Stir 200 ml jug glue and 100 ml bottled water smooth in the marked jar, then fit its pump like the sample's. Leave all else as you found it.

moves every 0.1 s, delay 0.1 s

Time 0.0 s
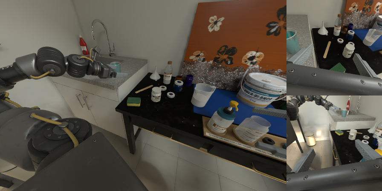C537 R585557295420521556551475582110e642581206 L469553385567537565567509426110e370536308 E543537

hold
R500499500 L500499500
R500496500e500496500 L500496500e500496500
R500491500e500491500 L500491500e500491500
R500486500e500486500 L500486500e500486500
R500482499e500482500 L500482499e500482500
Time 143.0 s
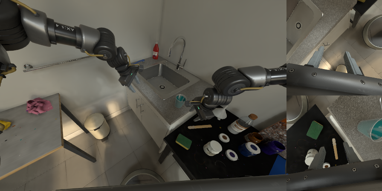C546 R576621329501598521484480597049e630531307 L491594362533593517461530413055e422504314 E497546

B490500507
B482500512
B475500518
B469499523
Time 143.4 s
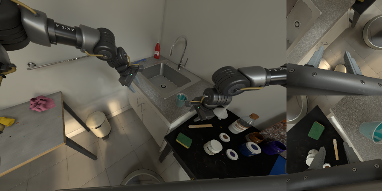C546 R576621329501598520484480597049e631530306 L491594362533593516461529412055e422504315 E497546

R499498498 B462499528
B456499531
L499500499 B450498533
L500499498 B444498538
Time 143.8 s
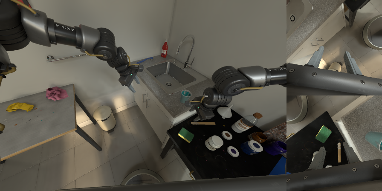C546 R576621329501598521484480597049e632530307 L491594362533593516461529413055e423504317 E497546

R500499498 B440498540
B436497542
B432497547
B429497547
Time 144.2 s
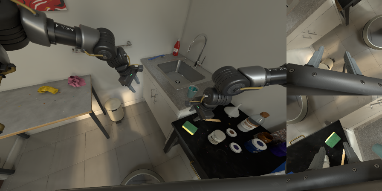C546 R576621329501598521484480597049e632530308 L491594362533593517461530413055e423504319 E497546

B427497548
B425496551
B425496551
B424496550
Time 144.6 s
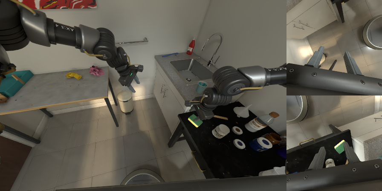C546 R576621329501598521485480597049e632531308 L491594362533593517461530413055e424504320 E497546

L500500500 B425496549
B427496549
B429497546
B430497545
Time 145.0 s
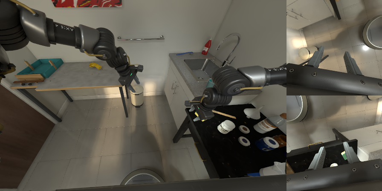C546 R576620329501598521484479597049e632531309 L491594362534593517461530413055e423504320 E497546

B434497544
B439497542
B444498537
B449498533
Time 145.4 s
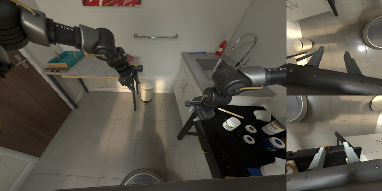C546 R576620330501598521484479597049e632531309 L491594362534593517462530413055e423504319 E497546

B454498530
B461498526
B468499520
L501501502 B475499515
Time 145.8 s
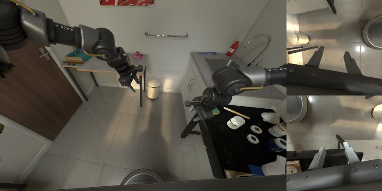C546 R576620329501598521484479597049e631531308 L491594362533593517461530413055e422504317 E497546

R501501501 B482499511
B488499509
B495499503
B499499497
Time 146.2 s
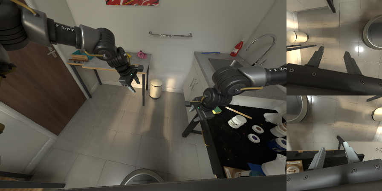C546 R576621329501598521485479597049e630531307 L491594362533593517461530413055e422504315 E497546

L500500501 B500499491
B499499483
B498499474
L502499498 B497499465
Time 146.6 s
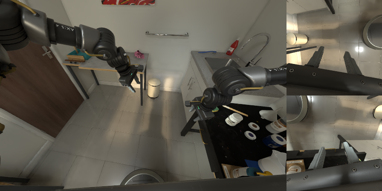C546 R576621329501598521484480597049e630530307 L491594362534593517461529413055e421504313 E497546

R502500498 B496499458
B495499451
L501500500 B494499444
B494499437
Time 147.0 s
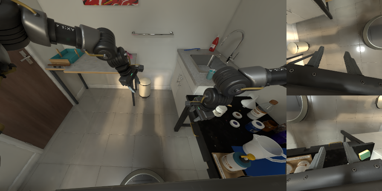C546 R577621329501598521485480597049e629531309 L492594362533593517461530413055e420504313 E497546

R501499499 B493500432
B493500427
B492500422
B492500417
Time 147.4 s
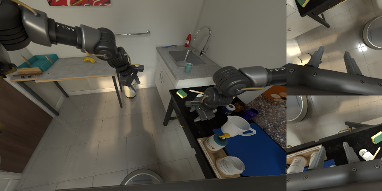C546 R577621329501598521485480597049e628531310 L492594362533593517461530413055e419504312 E497546

L501500500 B492500416
R500500499 B491500413
B491500410
B491500409
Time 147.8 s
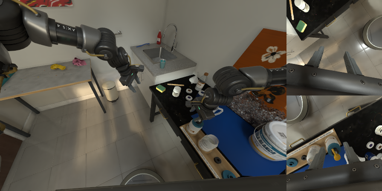C546 R577621329501598521485480597049e628531310 L492594362533593516461529413055e420504312 E497546

B491500407
B491500409
B491500411
B491500414
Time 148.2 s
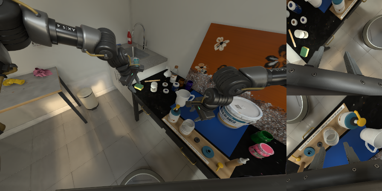C546 R577621329501598521485480597049e628531310 L492594362533593517461529413055e419504312 E497546

B491500416
B492499419
B492499424
B493499429
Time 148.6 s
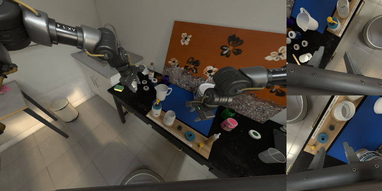C546 R577621329501598521485480597049e629531310 L492594362533593517461529413055e420504313 E497546

B493499434
B494499440
B494499447
L498499499 B495499454
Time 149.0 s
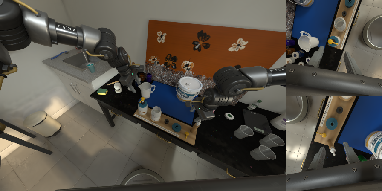C546 R577621329501598521485480597049e629531309 L492594362533593517461529413055e420504313 E497546

R499500501 L498500500 B496499462
L498500500 B496499470
R498500501 B497499478
B498499487
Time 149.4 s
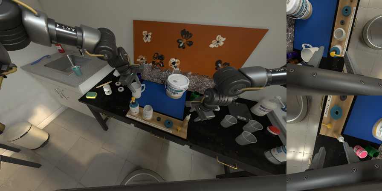C546 R577621329501598521484480597049e630531307 L492594362533593517461529413055e421504314 E497546

R498499500 L498499500 B499499494
hold
L498500500
hold
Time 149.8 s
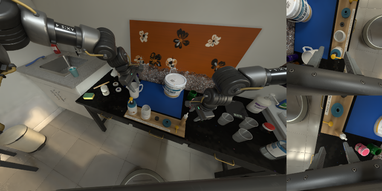C546 R576621329501598521484480597049e630531307 L491594362533593517461530413055e422504314 E497546

hold
hold
hold
R490500507499500500540 L501511498502494497540 B500500500
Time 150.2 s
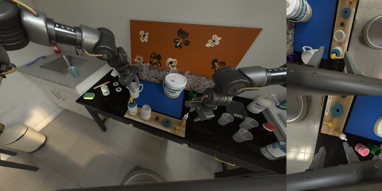C546 R576621329501598521484480597049e630531307 L491594362533593517461530413055e422504314 E497546

R479501515497500500540 L503524497504486493540
R468509523495500500540 L504540495506479488540
R464518527494500501538 L503548495508474484537
R467532524494500501500 L504552493508472480500
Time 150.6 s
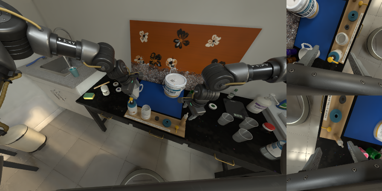C546 R568623336501599516485484598078e623531313 L493605361539587530484538409088e417510317 E497546

R473542520494500501500 L506552492508472478500e483565515
R480549515495500501500 L508550492508475476500e483574511
R483551513495500501500 L508549491508476475500e482585505
R485549510496500501500 L505546491507479476500e475598494
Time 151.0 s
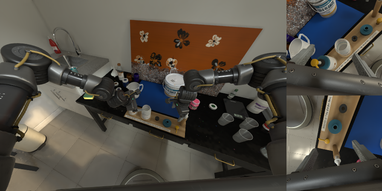C546 R557640343500600508485492599095e610541323 L496626358548569555531545416104e410535323 E497546

R485544510496500501500 L503542492506481476500e475609481
R487537508497500501500 L502541494505483476500e479615467
R490529506497500501500 L502541494505484476500e492613456
R494522504 L502541494507485475500e507602451
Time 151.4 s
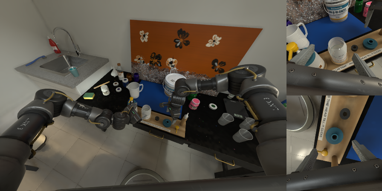C546 R552655347499600502485498599095e602554327 L498641354550551570561536429104e402576316 E497546

R497512502499500500500 L502544493508485472500e521588450
L502545492508487470500e530576451
R500500500 L502537492507490475500e530556459
L502526494506493481500
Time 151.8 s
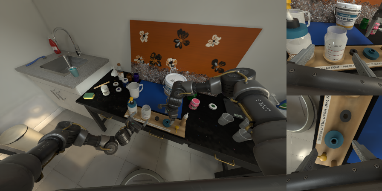C546 R550661348499600500485500599095e598558328 L498661351549524584585509448104e408612298 E497546

L502512497504497490500
hold
hold
L500500500500500500500
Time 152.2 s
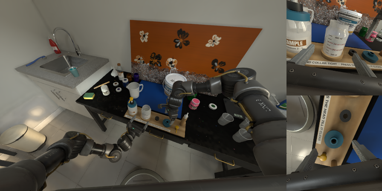C546 R550661348499600500485500599095e598558329 L499666350548514587587500451104e414622289 E497546

hold
R501506499 L503501505
R502515499 L507502512
R502527499 L512503522
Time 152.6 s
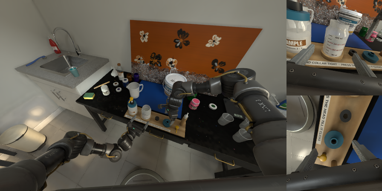C546 R550663348499600500485500599095e598559329 L499666351548514587587500452104e415622290 E497546

R501534500 L516504528
R501535499 L518505531
R500529499 L518505530
R500521499 L515504526
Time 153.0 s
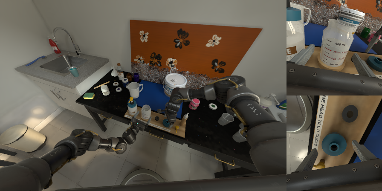C546 R551676348499600500485500599095e596567328 L506668362548514587587500452104e422622292 E497546

R500512500 L511503519
R500506500 L507502513
L504501508
L502500504
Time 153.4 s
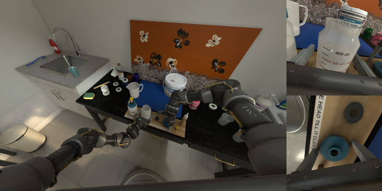C546 R551681348499600500485500599095e594572327 L510669370548514587587500452104e429622294 E497546

hold
hold
R500500500500500500496 L500500500500500500496
hold
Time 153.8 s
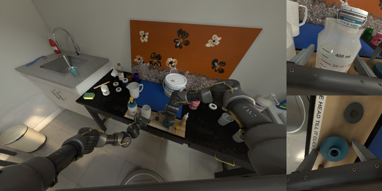C546 R551681348499600500485500599095e594572327 L510669370548514587587500452104e430622294 E497546

hold
L500500499500500500496
R500499500500500500496
L499500500500500500496
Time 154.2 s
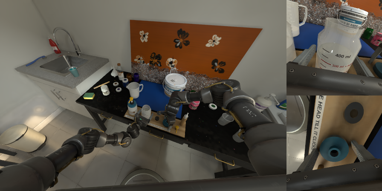C546 R551681348499600500485500599087e594572327 L510669370548514587587500452096e431622294 E497546

R500500500500500500496
R500500500 L500500500500500500496
R500500500500500500496
L500500500500500500496
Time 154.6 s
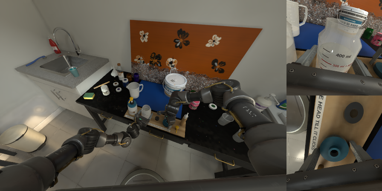C546 R551681348499600500485500599079e594572327 L510670370548514587587500452088e430622294 E497546

R500500500500500500496 L500499500
L500499500500500500496
R500500499500500500496
L500500500500500500496
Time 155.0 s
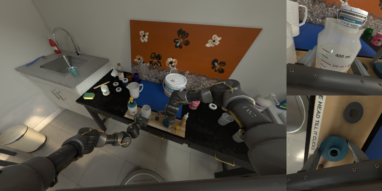C546 R551681348499600500485500599071e594572327 L510669370548514587587500452080e430622294 E497546

R500500500500500500496
L500500500500500500496
R500499500500500500496
R500496500
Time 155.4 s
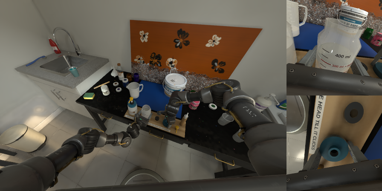C546 R551681348499600500485500599070e594572327 L510669370548514587587500452079e430621294 E497546

R500490500
R500479500
R500471500
R500473500
